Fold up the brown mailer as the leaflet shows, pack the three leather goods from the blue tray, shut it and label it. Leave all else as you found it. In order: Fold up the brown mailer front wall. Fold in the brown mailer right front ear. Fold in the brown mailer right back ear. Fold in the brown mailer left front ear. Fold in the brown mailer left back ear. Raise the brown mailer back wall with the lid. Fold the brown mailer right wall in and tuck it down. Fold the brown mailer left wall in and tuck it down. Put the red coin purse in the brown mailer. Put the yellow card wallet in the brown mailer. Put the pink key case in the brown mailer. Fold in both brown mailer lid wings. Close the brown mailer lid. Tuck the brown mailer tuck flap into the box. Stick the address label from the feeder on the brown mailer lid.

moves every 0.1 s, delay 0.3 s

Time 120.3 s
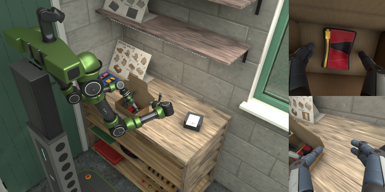C538 R524810623515553584598500482072t500454646i512544647m488544647e453785539 L471846650516597516572500431115t500565646i512435647m488430645e372785616

L483451511500497500500
L473464519499495500500
L463477527499493500500
L454488535499491501500
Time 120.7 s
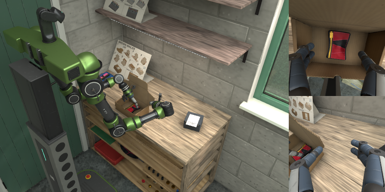C538 R524810623515553584598500482072t500454646i512544647m488544647e453785539 L470830651516597516573500431113t500565646i512435647m488434646e371785615

L450494539499490501500
L448497541499490500500
L451498541499489500500
L455499540499487500500
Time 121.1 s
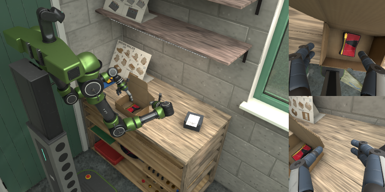C538 R524810623515553584598500483072t500454646i512544647m488544647e453785539 L457822660514598517578499438113t500565646i512435647m488435646e366786616

L463500540499485500500
L469501540499483501500
L476501540498482501500
L482502539498480500500
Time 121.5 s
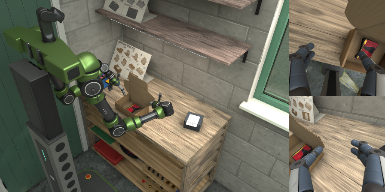C538 R524810623515553584598500483072t500454646i512544647m488544647e453785539 L441821675513598517586497449113t500565646i512435647m488435646e359788616

L487502539498479500500
L489503539498478500500
L490503539498477500500
L490503539498477500500
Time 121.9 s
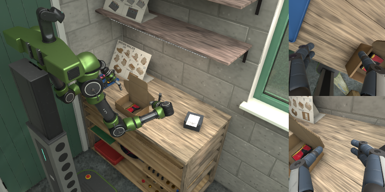C538 R524810623515553584598500482072t500454646i512544647m488544647e453785539 L433822689509598516595497470113t500565646i512435647m488435646e358787619

L491502539498477500500
L491502539498477500500
L491502539499477500500
L490503538499477500500
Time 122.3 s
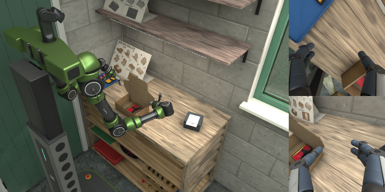C538 R524810623515553584598500482072t500454646i512544647m488544647e453785539 L430823703504599515600496497113t500565646i512435647m488435646e361786625

L490503539499478500500
L491503539498478500500
L491503539498478500500
L491504540498477500500
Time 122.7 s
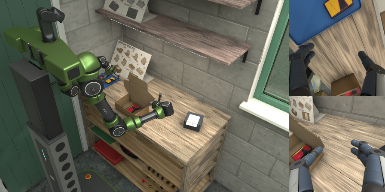C538 R524810623515553584598500482072t500454646i512544647m488544647e453785539 L427825716500599513597497524113t500565646i512435647m488435646e364783632

L490507540498477500500
L490509541498477500500
L490510540499478500500
L491509537499480500500
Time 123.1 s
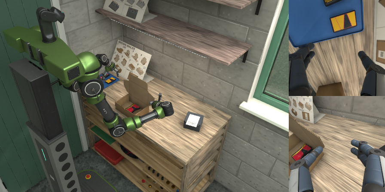C538 R524810623515553584598500482072t500454646i512544647m488544647e453785539 L424826730497600509587498549113t500565646i512435647m488435646e367779640

L492508530499484499500
L494505520500489499500
L496503511500493500500
hold
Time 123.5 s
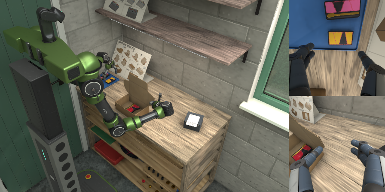C538 R524810623515553584598500482072t500454646i512544647m488544647e453785539 L421830744495600505571500570113t500565646i512435647m488435646e370772651

L499499501
hold
hold
hold
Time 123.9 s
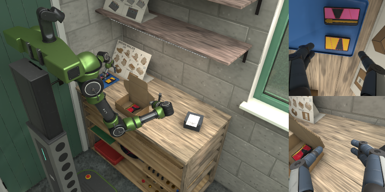C538 R524810623515553584598500482072t500454646i512544647m488544647e453785539 L420831748495600504565500576113t500565646i512435647m488435646e372769655

L499512500500501500500m500501500
L498524500500502500500t500497501i500502501m500504501
L497531500t500498499i500502499m500504500
L497529500t500499500i500501500m500502500
L498525500501501499500t500498500i500502500m500502500
L498521499t500499500i500501500
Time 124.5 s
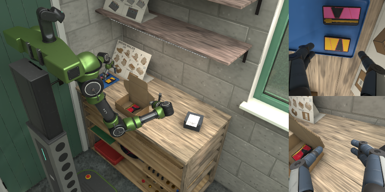C538 R524810623515553584598500482072t500454646i512544647m488544647e453785539 L420835748494600504566500575113t500565646i512435647m488435647e372768656

L499513499t500496501i500503501m500503501
L499506499500500500500t500499500i500502500m500501500
Lt500498500m500502500
Lt500497500i500502500m500502500
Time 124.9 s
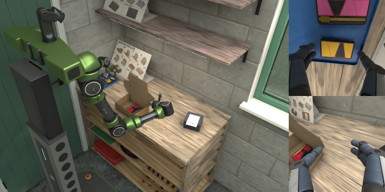C538 R524810623515553584598500482072t500454646i512544647m488544647e453785539 L420845749495600505567500574108t500563646i512438647m488438647e373767658

Lt500496501m500502500
Lt500496500i500502499m500503499
Lt500488500i500510499m500511499
Lt500488500i500510500m500511500
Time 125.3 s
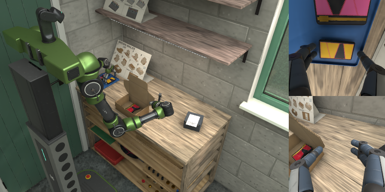C538 R523810623515553584598500482072t500454646i512544647m488544647e453785539 L420845749496600506567498574105t500562645i512440647m488441647e373766658

Lt500486501i500512500m500512500
Lt500499500i500512500m500501500
Lt500496500i500502500m500504500
Lt500493501i500504501m500506501
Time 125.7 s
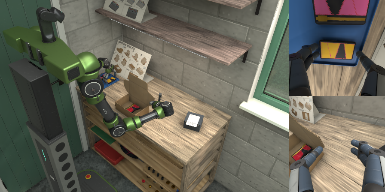C538 R524810623515553584598500482072t500454646i512544647m488544647e453785539 L420846749496600506567498574090t500556645i512447646m488449646e373766658

Lt500488501i500504501m500508501
Li500506500
Li500508500m500509500
L499499498
L499494498m500509500
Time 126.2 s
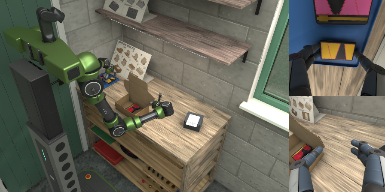C538 R524810623515553584598500482072t500454646i512544647m488544647e453785539 L420846749495600505567499574086t500553645i512449647m488450647e373766659

L499486498
L500477496
L500468493
L501462487
L501459484
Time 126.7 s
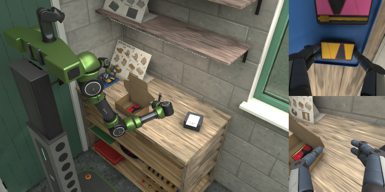C538 R524810623515553584598500482072t500454646i512544647m488544647e453785539 L419845749495600505567500574083t500552646i512451647m488452646e373767658

L501469487
L500483493
hold
hold
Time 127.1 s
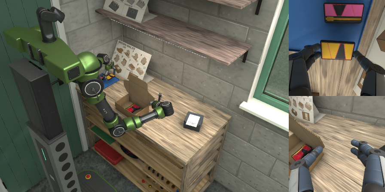C538 R524810623515553584598500482072t500454646i512544647m488544647e453785539 L420833746495600505567499574083t500551646i512451647m488452647e371771653

hold
L503497485501508500500
L506495472502516500500
L508495461502522500500
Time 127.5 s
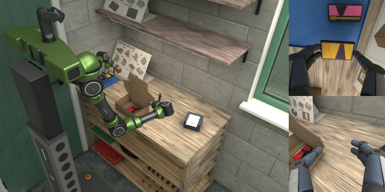C538 R524810623515553584598500482072t500454646i512544647m488544647e453785539 L420829744495600505567500574082t500551646i512451647m488452647e371772651

L508494459503523500500
L508495459502523500500
L509495459502524500500
L509495459502524500500
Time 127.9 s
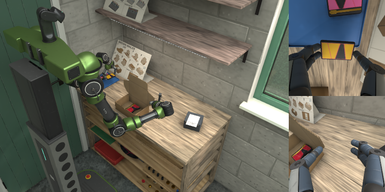C538 R524810623515553584598500482072t500454646i512544647m488544647e453785539 L422828737496600507577499564082t500551646i512451647m488452647e369776646

L509495459502524500500
L509495459502523500500
L508495459502523500500
L508495459502523500500
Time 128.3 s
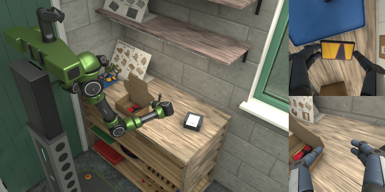C538 R524810623515553584598500482072t500454646i512544647m488544647e453785539 L425826723498599511592497539082t500551646i512451647m488452647e365781636

L508495459502524500500
L508495460502524500500
L508495460502524500500
L508495460502523500500
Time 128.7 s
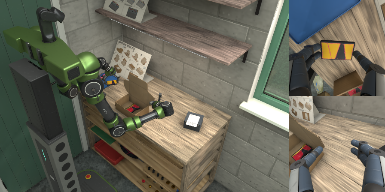C538 R524810623515553584598500482072t500454646i512544647m488544647e453785539 L428825709502599514599497512082t500551646i512451647m488452647e362785628

L509495460502523500500
L511495459502523500500
L514495459502522500500
L519496459502520500500
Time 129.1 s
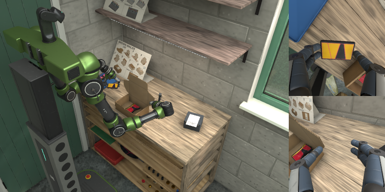C538 R524810623515553584598500482072t500454646i512544647m488544647e453785539 L431823695506598517599497484082t500551646i512451647m488452647e359787621

L525496459502519500500
L533496458501517500500
L540496458501515500500
L547497458501513500500
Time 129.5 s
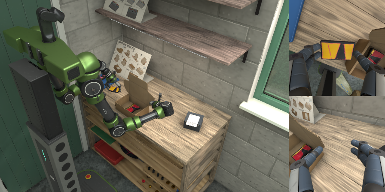C538 R524810623515553584598500482072t500454646i512544647m488544647e453785539 L436822681510598517591498458082t500551646i512451647m488452647e358788617

L550498458501511500500
L551499458500510499500
L549501460500510499500
L539512468500508499500
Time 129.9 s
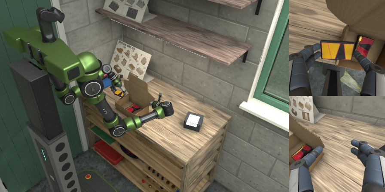C538 R524810623515553584598500482072t500454646i512544647m488544647e453785539 L450821667513598517581500442082t500551646i512451647m488452647e362787616

L527525478500506499500
L514538488
L505544495
L500540498
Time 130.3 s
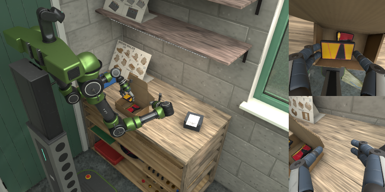C538 R524810623515553584598500482072t500454646i512544647m488544647e453785539 L467822653515598516574500433082t500551646i512451647m488452647e370785616

L498531500
L498517500
hold
L499501500501500500500
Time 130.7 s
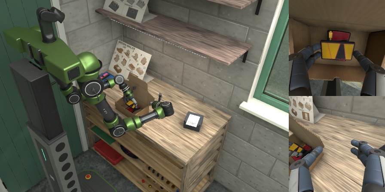C538 R524810623515553584598500482072t500454646i512544647m488544647e453785539 L471834650515598516572500431082t500551646i512451647m488452647e371785615

hold
hold
Lt500494500i500504500m500505500
Lt500498500i500501500m500502500
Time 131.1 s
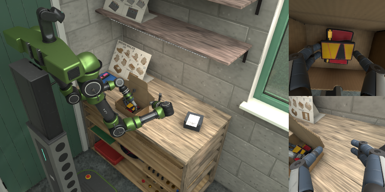C538 R524810623515553584598500482072t500454646i512544647m488544647e453785539 L471840650516597516572499431082t500551646i512451647m488452647e371785615

Lt500501500i500499500m500499500
Lt500502500i500498500m500498500
Lt500503500i500497500m500497500
Lt500504500i500496500m500496500
Lt500513500i500488500m500487500
Lt500516500i500483500m500482500
